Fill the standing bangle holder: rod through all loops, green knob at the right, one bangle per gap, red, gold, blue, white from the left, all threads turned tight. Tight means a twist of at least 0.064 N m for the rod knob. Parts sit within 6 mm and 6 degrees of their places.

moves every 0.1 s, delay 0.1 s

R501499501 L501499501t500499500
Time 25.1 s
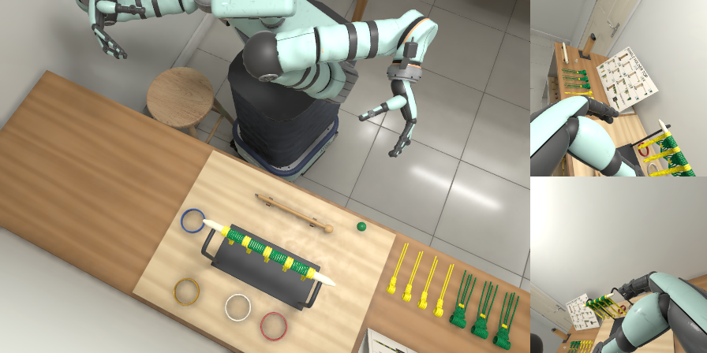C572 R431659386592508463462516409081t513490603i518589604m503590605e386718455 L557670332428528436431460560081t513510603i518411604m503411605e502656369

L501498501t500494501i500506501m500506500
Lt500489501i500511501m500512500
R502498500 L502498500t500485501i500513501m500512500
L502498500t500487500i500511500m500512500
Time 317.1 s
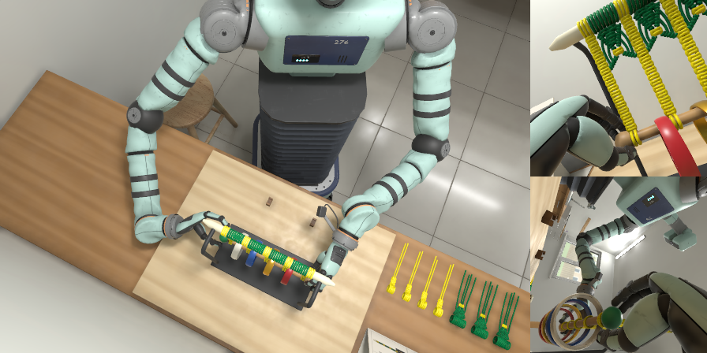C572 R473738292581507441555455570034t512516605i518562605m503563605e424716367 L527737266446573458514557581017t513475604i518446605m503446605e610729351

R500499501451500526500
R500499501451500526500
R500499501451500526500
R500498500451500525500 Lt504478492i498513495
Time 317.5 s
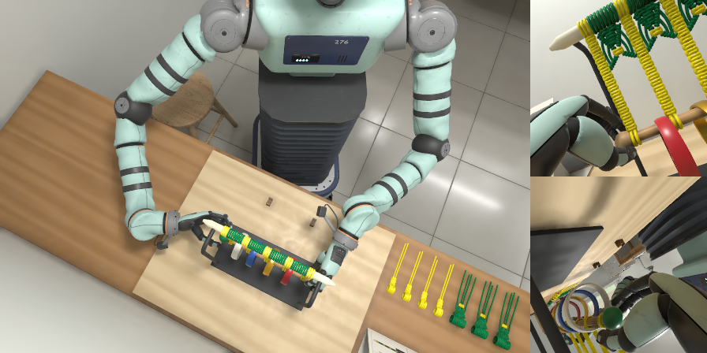C572 R473738292581493441557537574034t512516605i518562605m503563605e418709370 L527737266446573458514557581017t513475604i518446605m503446605e610729351

R500498500451501525500
R500498500452501525500
R500498501452501525500
R500498501451501525500
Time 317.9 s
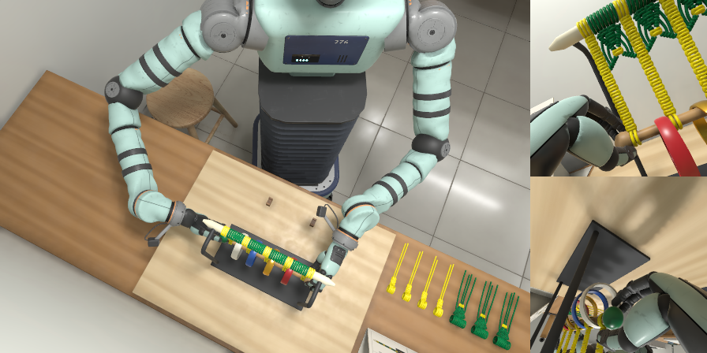C572 R473737292585484449535589530034t512516605i518562605m503563605e412707379 L527737266446573458514557581017t513476604i517446605m503446605e610729351

R500498500451501525500
R500497500451501525500
R500497501451501524500
R501497501451501524500
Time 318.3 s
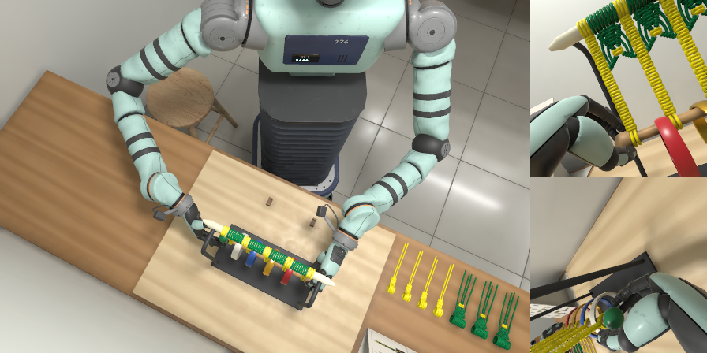C572 R473737292592485464494586449034t512516605i518562605m503563605e410711389 L527737266446573458514557581017t513476604i517446605m503446605e610729351

R501498501457501521500
R501499501467501516500
R500500501479501510500
R501500501491501504500
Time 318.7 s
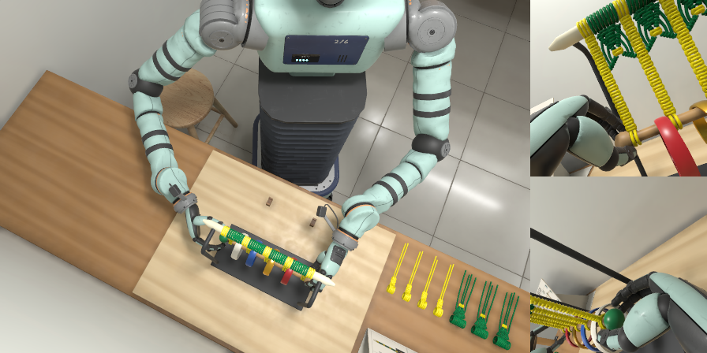C572 R473737292595493470475538411034t512516605i518562605m503563605e418727397 L527737266446573458514557581017t513476604i517446605m503446605e610729351

hold
R501499501500500499500
hold
R501498502
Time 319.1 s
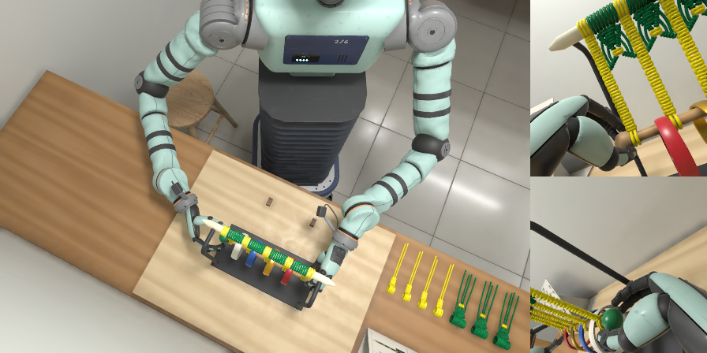C572 R473737292595494470474534410034t512516605i518562605m503563605e421730398 L527737266446573458514557581017t513476604i517446605m503446605e610729351

hold
hold
L502498501
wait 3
Rt500506500i500495500m500495500 Lt503478492m500506498
Rt500511500i500490500m500489500
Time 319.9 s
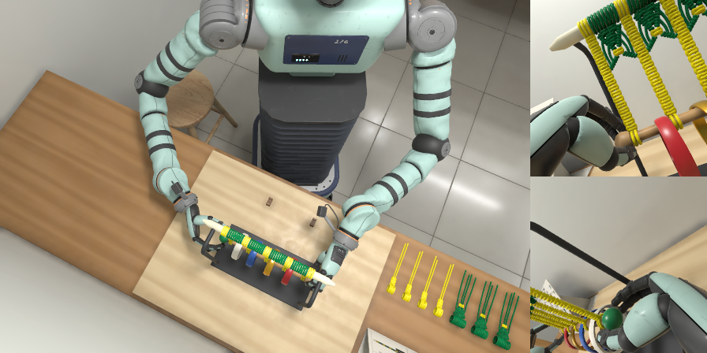C572 R473737292595493470474534410034t512516605i518562605m503563605e421730399 L527736266446573458514557581017t513476604i517446605m503446605e610729351

Rt501505499i500498500m500499500
Rt501512497i499494499m500497499
R501498501t502521492i499488496m501494497
Rt503525490i499483494m501490496
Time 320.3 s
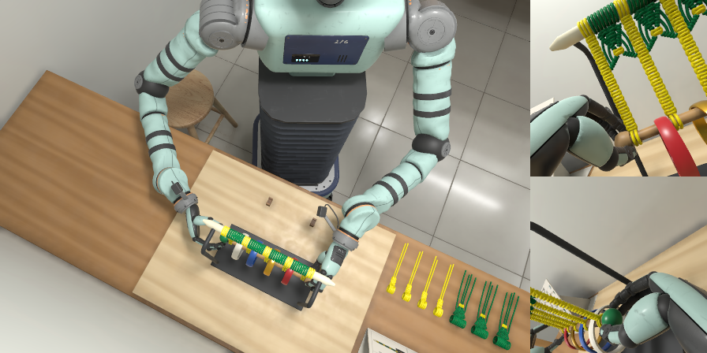C572 R473737292595493470474534410022t513523604i518557605m503558605e421730399 L527737266446573458514557581017t512475604i517446605m502446605e610729351

R501499501505500497500t501517494i500489496m501493497
R501499500515499492500t501516495i500489497m500492498
R501499500528499486500
R501500501540499480500
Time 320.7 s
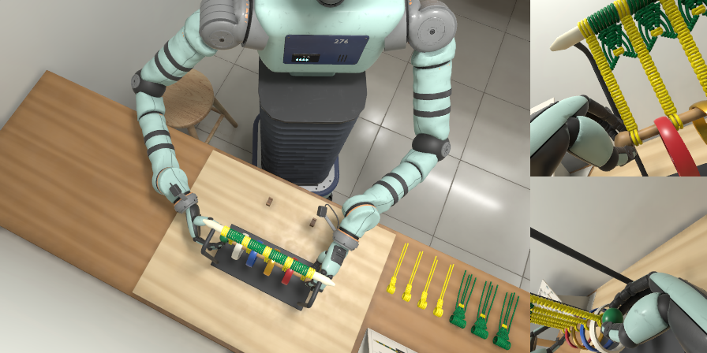C572 R473737292595491470477545414018t513526604i518555605m504557604e418727397 L527736266446573458514557581017t512475604i517446605m502446605e610729351

R501500502548499477500
R501500502550500476500t501519493i499489496
R501499502550500476500t501522492i499488496m501492497
R501499502550499475500t501525490i498486495m501491497
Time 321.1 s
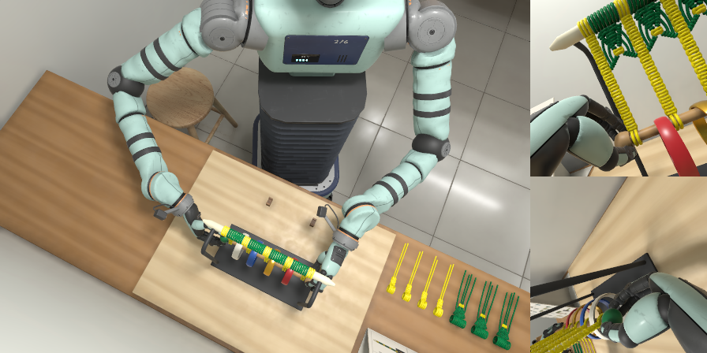C572 R473737292591483462497589454017t513525604i519554605m503556605e410711388 L527737266446573458514557581017t512475604i517446605m502446605e610729351

R502498502549499475500t502526489i498485494m501491496
R502498503549499476500t502527489i499484494m500489496
R502497503549499476500
R502497502548500475500
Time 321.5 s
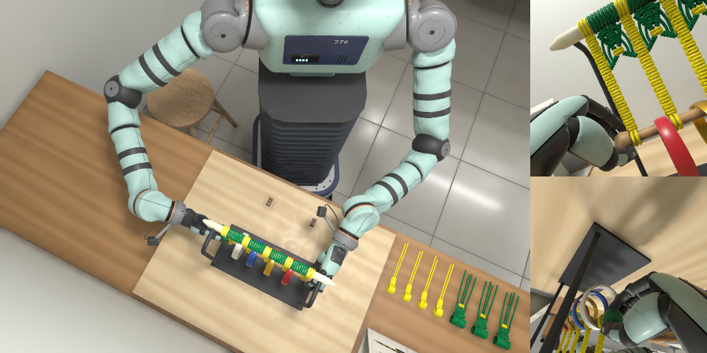C572 R472738292584485448538585536016t513526604i518553605m503556605e412706378 L527737266446573458514557581017t512475604i517446605m502446605e610729351

R502497502548500475500
R503496502549499475500t502524490i497486495 Lt502478492i500514495
R502496502549499475500t502523491i497487496
R502496502548500475500t502522491i498487495m501489496
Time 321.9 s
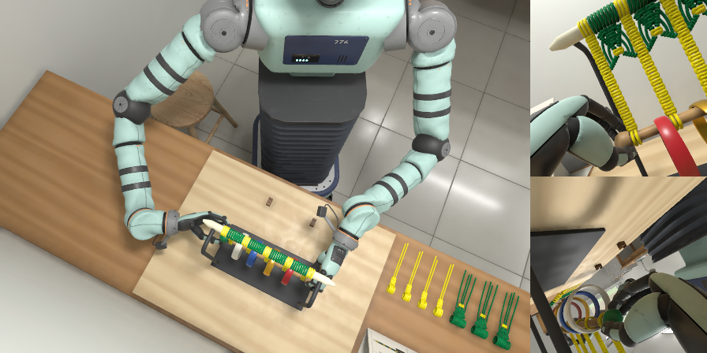C572 R473738292580497440559519578016t513526604i519553605m503556605e418709369 L527737266446573458514557581017t512475604i517446605m502446605e610729351

R502495501548500475500t501521492
R502495501548500475500t500520492i499487495m501490496
R501496500549501474500
R501496500549501474500t500520493i498489496
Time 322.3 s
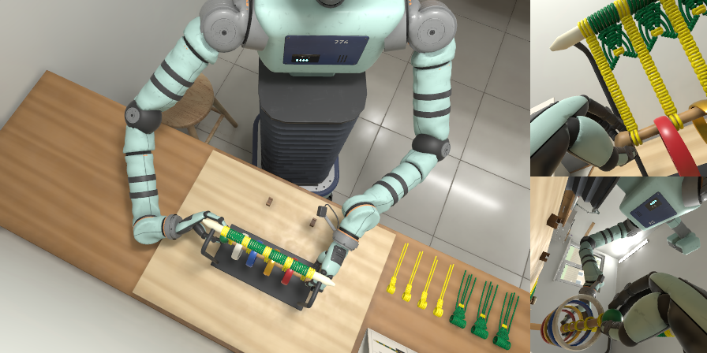C572 R473738292582511444551441563016t514526604i519553605m503556605e423715367 L527736266446573458514557581017t512475604i517446605m502446605e610729351

R501496500549500475500
R500497500549500475500t499521492i499488496
R500497500549500475500e488498517
R500498499549501474500
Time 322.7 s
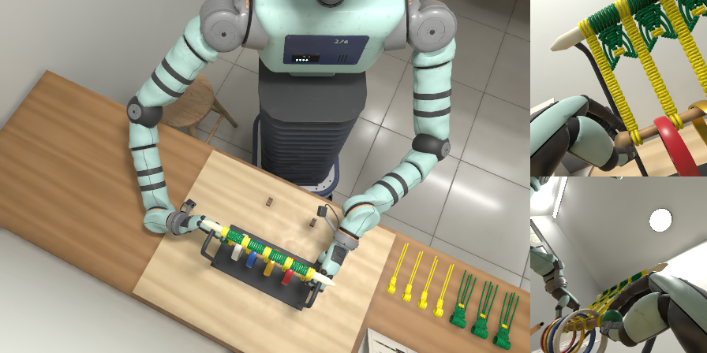C572 R473737293587517453524403508016t514525604i518553605m503555605e422719373 L528736266446573458514557581017t512475604i517446605m502446605e610729351

R500499499549501474500
R500499499549500475500
R499499499549500475500e483477508
R499501499550500475500t504515495i499494498m501491497
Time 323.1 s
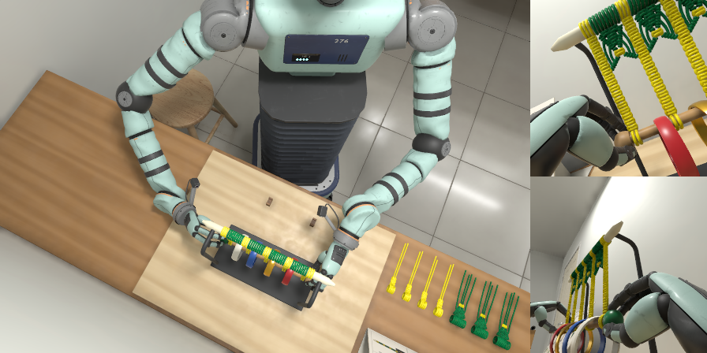C572 R473736292594512467485429431016t510526604i518551604m503557605e415714381 L528736266446573458514557581017t512475604i517445605m502445605e610729351

R500502499550500475500t507517495i499494498m501489497
R500502499550500476500t508520493i499493497m500489496 Lt501481493m502508497
R501502499550499476500t508522491i498490496m500487495
R501502500550499475500t507522492i498489496
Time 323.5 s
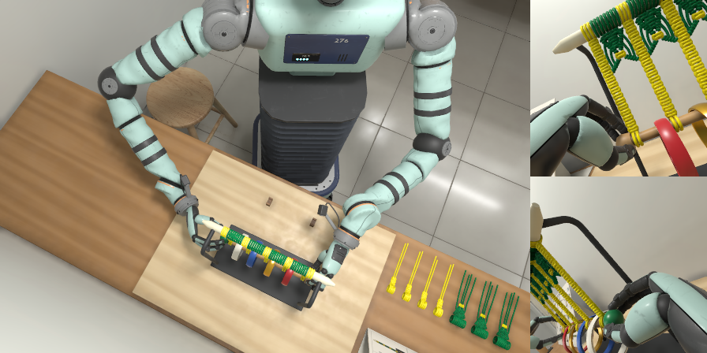C572 R473736292596498471471505404017t509526604i519552605m504558605e408701382 L528735267446573458514557581014t513473603i517447605m502444605e611729351

R501502500545500478500t506523491i498487495 Lt500486495i500509497m500509496
R502502501535500484500t505524490i498484494m500485495 Lt501487496i500507498m500506498
R502501501522499490500 Lt501491498i500504499m500504499
R502500501510499496500 Lt500495499i500501500m500503499
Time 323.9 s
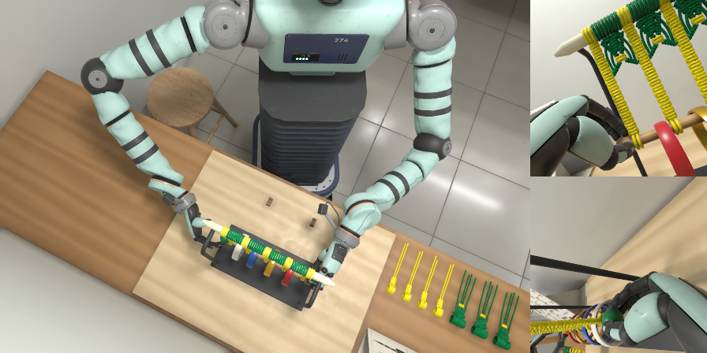C572 R472737292593486466484569429016t512527604i519553605m504558605e408684375 L528735267445573458514557581010t514470603i518450604m503445605e611729350

Rt504523490i499485494m500486494 Lt499497500
Rt503522491i499486495m500487495 Lt497499500i500499500m500503499
Rt503521492i499487496m500488495
Rt501511497i499493498m500494498 Lt499498500m500502500
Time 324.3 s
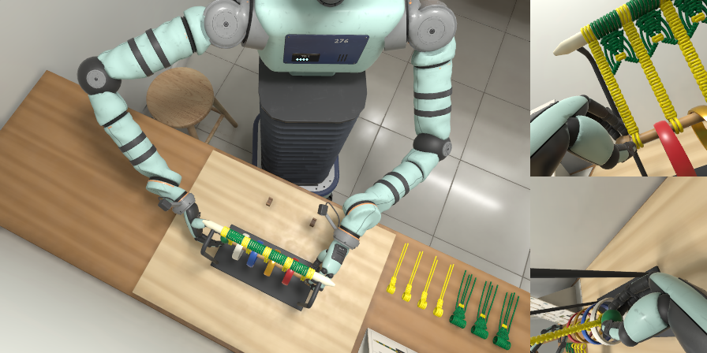C572 R472737292592486464487576436015t514527604i518553605m504557606e408681373 L528735267445573458514557581013t516472603i518449604m503444606e611729350

Rt499500500i500500499m500501500 Lt500498499i500501500m500501500
Rt499499500i500501500m500502501 Lt501499499i500501500m500499500
Rt499499500i500502500m500502500 Lt500500499i500499500m500498500
Rt499499500i500502500m500503500 Lt500501500i500499500m500498500
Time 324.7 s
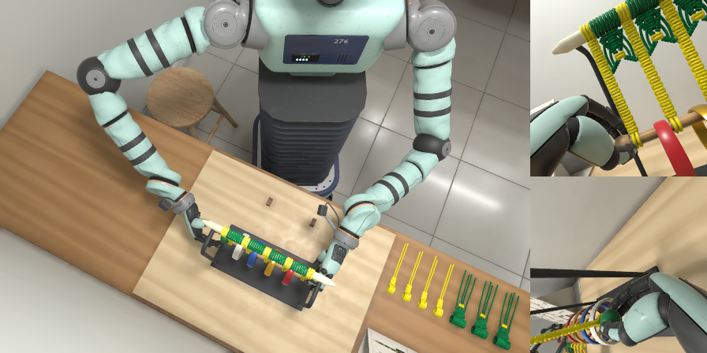C572 R472737292593486465487576436018t514525604i518554605m503558606e408681374 L527736266446573458514557581016t516474603i518447605m503443606e611729351

Rt499498500i500502500m500503500 Lt500501500i500498500m500497500
Rt499489500i499509500m500508500 Lt499508500i500491500m500494499
Rt499487499i499511500m500505499 Lt498510501i499489500m500496499
Rt500491500i499508500 Lt497509501i499492501
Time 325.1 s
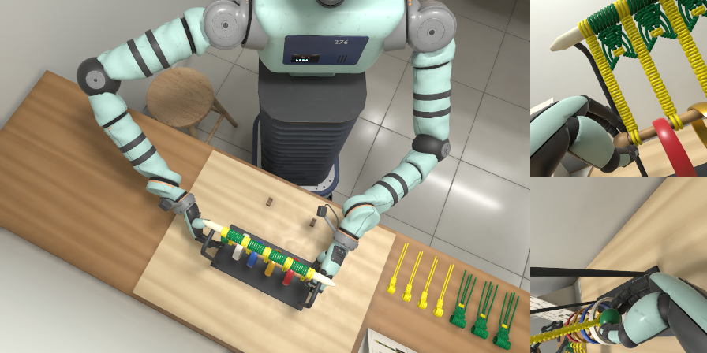C572 R472737292593486465487576436023t513523604i518557605m503561606e408681374 L527736266446573458514557581021t516476603i518445605m503440606e610729351

Rt500497500i500502500 Lt498504501i500497500
R500498502 L501497502
R498499503t500501500 L503495503i500501500
R494499505 L505493504
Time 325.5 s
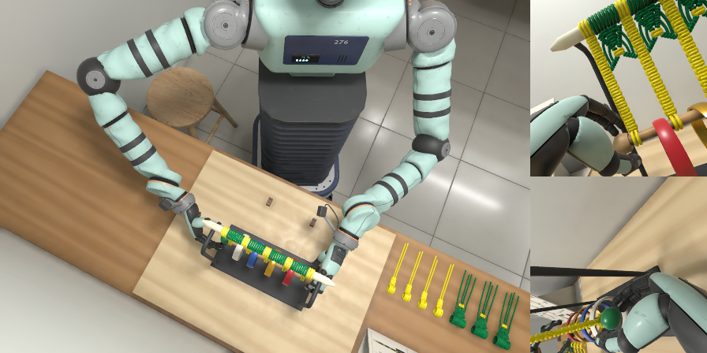C572 R473737292593486465487576436040t513513604i518566605m503565605e408681374 L527736266446573458514557581037t513485605i518436605m503437605e610729351

R490498507 L507491506499500499500
R488498510 L508489508499500498500
R485497513 L509488510498500496500e512493499
R485496514 L509489512497501493500e513492498
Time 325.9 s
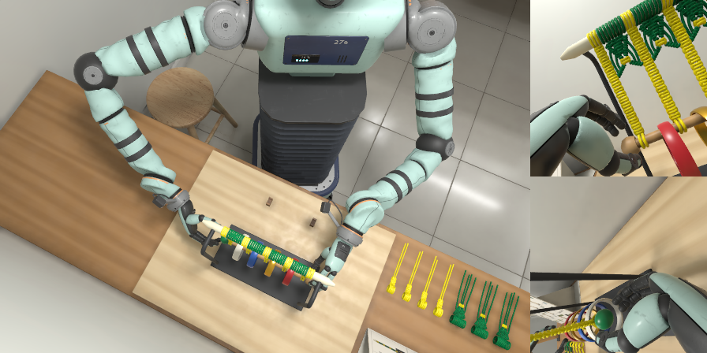C572 R468737294593486465487576436039t513514604i518565605m503565605e407679376 L530733268447573457515557581036t513485605i518436605m503437605e613729351

R487496514 L508491513496501490500e511493498
R490497512 L507493513495501488500
R493497509 L506494513495502487500
R497498506 L505495512495502487500
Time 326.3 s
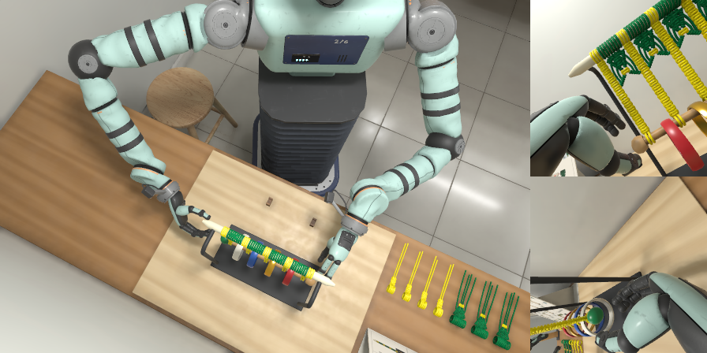C572 R462736299593486465487576436039t513514604i518565605m503565605e405675381 L533730273456577454522559577036t513485605i518436605m503437605e619726351

L505495511496501488500
L504496509497501491500
L503497507498501494500
hold
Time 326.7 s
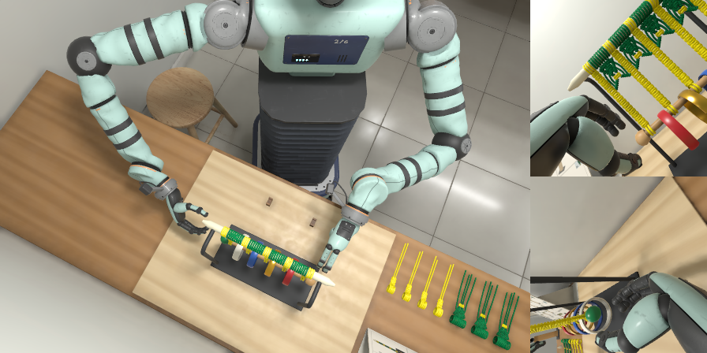C572 R461736301593486465487576436039t513514604i518565605m503565605e405675382 L536728278470581449536559572036t513485605i518436605m503437605e622724350

L501498502499500499500
hold
hold
hold
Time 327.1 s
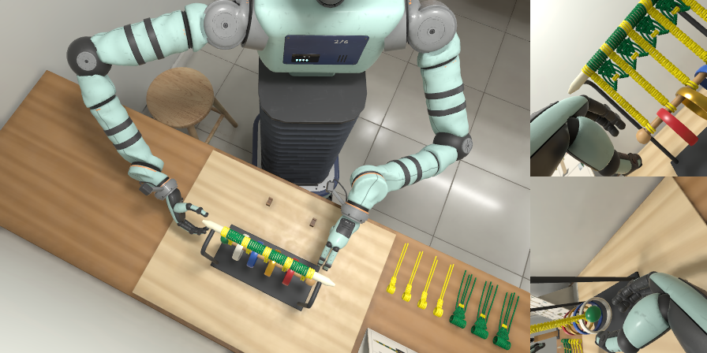C572 R461736301593486465487576436039t513514604i518565605m503565605e405675382 L536728278473581448538559571036t513485605i518436605m503437605e622724350

hold
R500499501 L501499501
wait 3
Lt497513500i500488500m500490501
Lt497512501i500489501m500488502
Lt497512500i501488499m500488501
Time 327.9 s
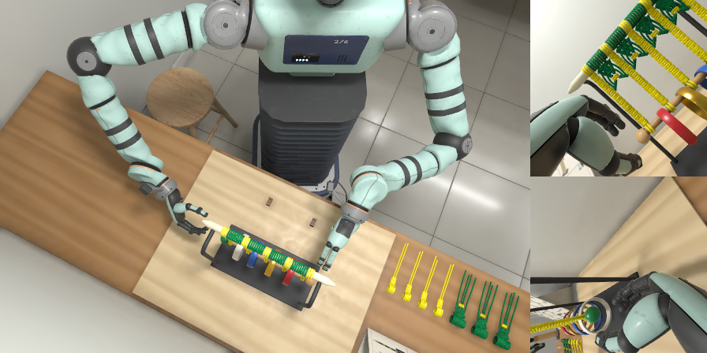C572 R460736301593486465487576436039t513514604i518565605m503565605e405675382 L536728278473581448538559571037t513486605i518436605m503436605e622724350

Lt498510499i501488498m501488500
Lt498511498i502488498m501488499
Lt499510499i501488498m500488499
Lt499507498i501488496m500488498
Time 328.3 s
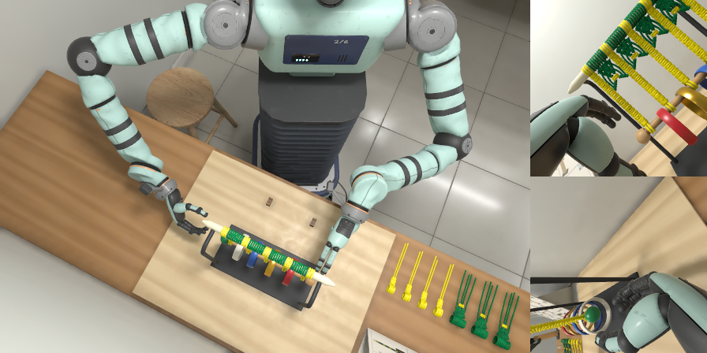C572 R460736301593486465487576436039t513514604i518565605m503565605e405675382 L536728278473581448538559571073t509503605i519417604m504418606e622724350

Li501488496m500488497
Li501489495m500488497
Lt500501500i501489494m500488496
Li501492495m500488495
